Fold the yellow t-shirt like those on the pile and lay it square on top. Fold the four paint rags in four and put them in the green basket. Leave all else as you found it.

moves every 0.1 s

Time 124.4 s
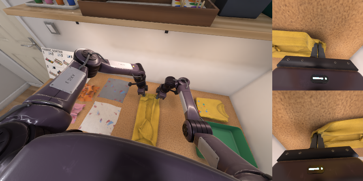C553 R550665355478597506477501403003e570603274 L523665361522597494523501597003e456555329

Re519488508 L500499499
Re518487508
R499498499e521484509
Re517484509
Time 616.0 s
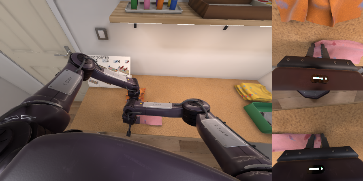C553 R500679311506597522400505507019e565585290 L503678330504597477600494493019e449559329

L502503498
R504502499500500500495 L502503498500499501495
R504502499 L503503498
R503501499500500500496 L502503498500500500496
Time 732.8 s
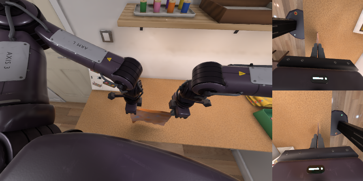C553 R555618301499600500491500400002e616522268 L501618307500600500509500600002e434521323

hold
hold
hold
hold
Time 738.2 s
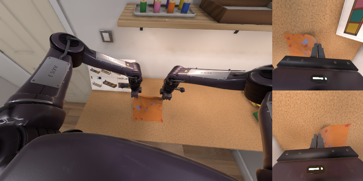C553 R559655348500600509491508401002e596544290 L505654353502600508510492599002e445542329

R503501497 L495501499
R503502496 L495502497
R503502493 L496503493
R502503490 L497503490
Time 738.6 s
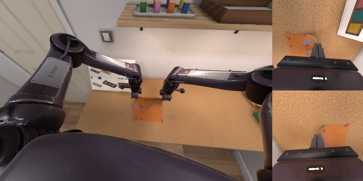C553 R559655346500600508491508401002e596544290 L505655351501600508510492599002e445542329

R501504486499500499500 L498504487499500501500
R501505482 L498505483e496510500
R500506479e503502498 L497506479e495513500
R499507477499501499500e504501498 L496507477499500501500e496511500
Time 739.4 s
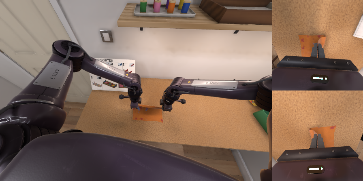C553 R557661328500600505490505401002e603547286 L504661333501600505510495599002e443547329

R499513480499500499500 L496513480
R500514481499500499500 L496515482499500500500
R500515483499500500500 L496515484
R500514486499500500500 L497514486
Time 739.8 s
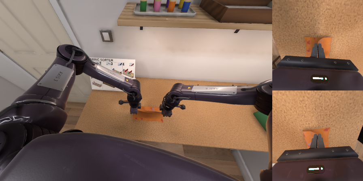C553 R557666321500600504491504401002e605551284 L503666326501600504510496599002e443551329

R500514488 L497513488
R500513490e499513499 L497513490500500501500
R500512491e501515497 L497512491
R501511492e502515496 L497512492
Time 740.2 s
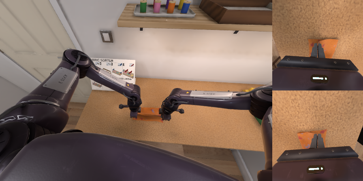C553 R556673316500600503491503400002e606556283 L502673321500600504510496599002e445556329

R501511493 L497511494500500500500
R501509495 L498509496
R501507497 L498507497
R500505498 L497505498
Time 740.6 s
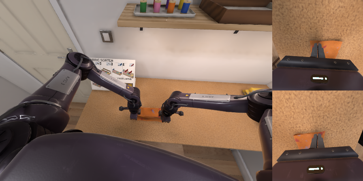C553 R556676314500600503491503400002e606560282 L502676320500600503510497599002e446559329

R501504499 L497504499
Le499505499
R501501500 L498501500
hold
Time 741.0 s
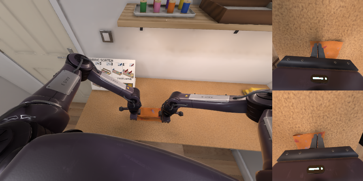C553 R556677314500600503491503400002e606560282 L502677320500600503510497599002e446560328

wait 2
R501499499500500499510 L498500499500500500510
R501498499500500499505 L498499499500500500505
R501498500501500500516 L498499500500500500516
R500499500501500500500 L499499500
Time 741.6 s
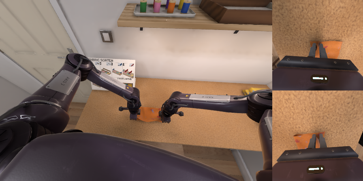C553 R557677314500600504491504401012e607560282 L502677320501600503510497599012e445560328

L499499499
hold
hold
hold
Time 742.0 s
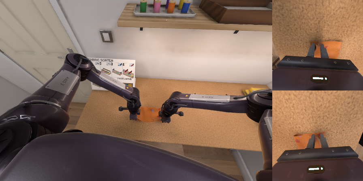C553 R556677314500600504491504400018e606560282 L502677319501600503510497599018e445559328

R499499499500500500518 L500499499501500500518
hold
R500499499
hold
R500499499
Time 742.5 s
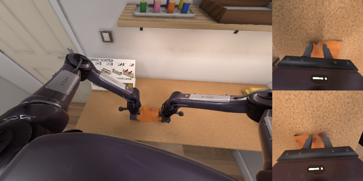C553 R556677314500600504491504400036e606560282 L502676319501600504510496599036e445559328

R500498499 L500498500
R500496500 L500496500
R499493500 L499494500
R499491500 L499491500499500501500
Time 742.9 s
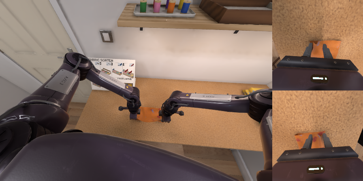C553 R556675315500600504491504401036e607559282 L502675320500600504510496599036e444559328

R500488500499500500500 L500488500
R500485501 L501485501499500500500
R500485502499500500500 L500484502
R500486502 L499486502
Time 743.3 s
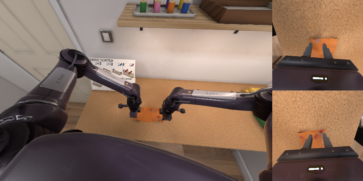C553 R556669316500600502491502400036e608556282 L502668321500600502510498600036e443555329

R500490501 L499490501
R500493500 L500494500
hold
hold
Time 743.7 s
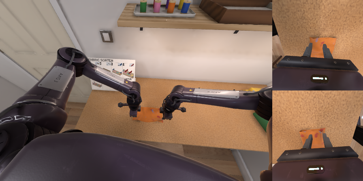C553 R556666316500600502491502400036e608555282 L502666321500600502510498600036e442554329

L500499499
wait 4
R499500500
hold
hold
hold
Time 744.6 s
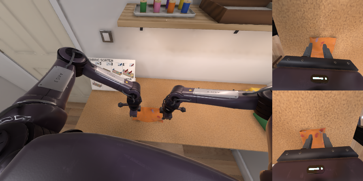C553 R556666316500600502491502400036e608555282 L502666321500600502510498600036e442554329

R499499498500501500500 L500499500499501500500
R499498498500503500500 L500498501499502500500
R498497497500505501500 L501497504500505499500
R497496497500507502503e500498500 L503497506500508498503
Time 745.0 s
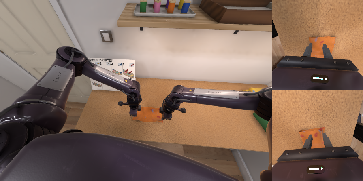C553 R556666315499600502485502401036e608555281 L503665323501600501515499599036e442553329

R496496496501510502500 L504496507499510498500
R494495495501512502500 L504496509498512498500
R493496494501514502500 L506496510498515498500
R493496495501516503500 L507495511499516498500
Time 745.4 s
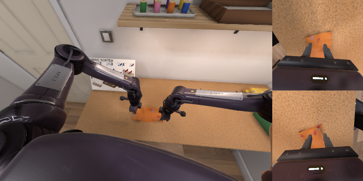C553 R553664314496600504466502406039e610555280 L505664327504600498535500594039e442551329

R492496495501516503500 L508495510499516497500
R491496495501516503500 L508497509498517497500
R491498495501516503500 L508498509498517498500e511494501
R491498497501516503500 L508498508499516498500
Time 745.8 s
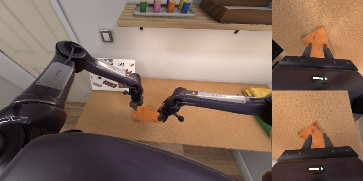C553 R549663312493600507443502418039e612557278 L509662332507600494558501582039e445548329

R491498497501516503500 L509497507499516497500
R491498498501517503500 L509498505498517497500
R490499498501517502500e499503501 L509499505498517498500
R489500499501516502500 L509500504499517499500
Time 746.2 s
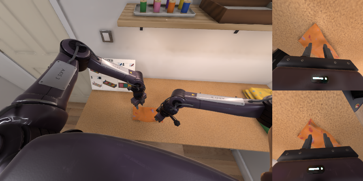C553 R545663312491599510424500435039e612560277 L513662334508599489577501564039e449547330

R489501500502516501500 L510500503500516499500
R489501500502517501503 L511501502500516499503
R488502500501517501500 L511502502500517500500e519505500
R487503500501517500500 L511503502500517500500e518508499
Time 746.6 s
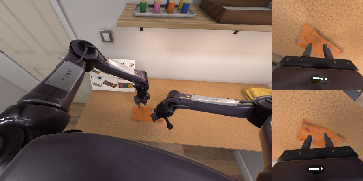C553 R540664312493599515410500457042e609564279 L518664336506599487591500542039e456547329

R487504501501517500500 L512504502499516500500e521508499
R487505501501517500500 L513505501499516500500e521510497
R486505501501517500500 L514506501500516500500
R485506500501516500500 L514506500500516499500
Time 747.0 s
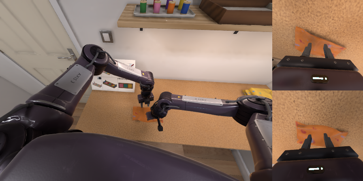C553 R534667313497599517402501482042e603569282 L524667337502599485598501518042e465551328

R487507500501515501500 L513506499500515499500e521508496
R488506501502514501500 L511505500500513500500e518511495
R490504501501511500500 L509505499500511500500e516512496
R492503500501508500500 L507504498500508500500e513509496
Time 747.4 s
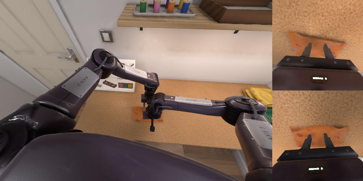C553 R529669314500598519400500501042e597573284 L529669337500599484600500498042e472554326

R494503499500506500500 L504502499500505500500e510506497
R497501499500503500500 L502501499500503500500e505504497
R498500500 L501500499
hold
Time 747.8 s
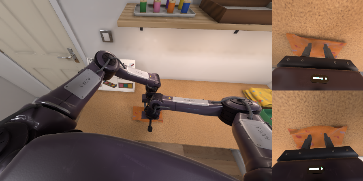C553 R528670314501598519400500506042e595575285 L531669337499599484600500495042e475556325

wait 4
L498499499
hold
hold
hold
R500500499 L499500499500501500500
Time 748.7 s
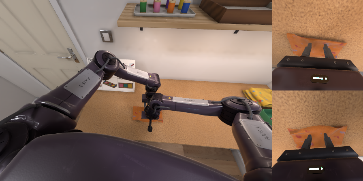C553 R528670314501598519400500505042e595575285 L530669337499599484600500495042e474555326

R500501499500501500500 L499502499
R500503499 L499503498
R499505499501500500497 L499505498
R499507499 L499507498
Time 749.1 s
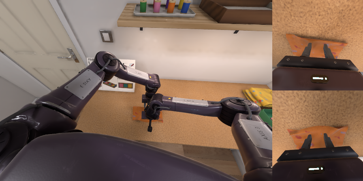C553 R528671314501598520400500506042e595576285 L530671336499599484600500494042e475557325

R499508499500501500495 L499508498500501500500
R499510499e496502501 L499510498
R500511499501501500500 L499511498499501500500
R500510500 L499510498
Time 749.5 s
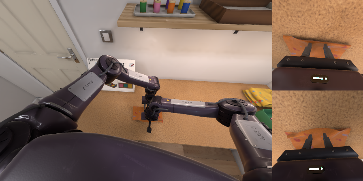C553 R528676314501598520400500507037e594577285 L530676336498599483600500492042e476560324

R500509499501501500497 L499509497500501500497
R499507500 L499507498e501512497
R499505499 L499505498e498512497
R499503499 L499503499500500500496e499509497
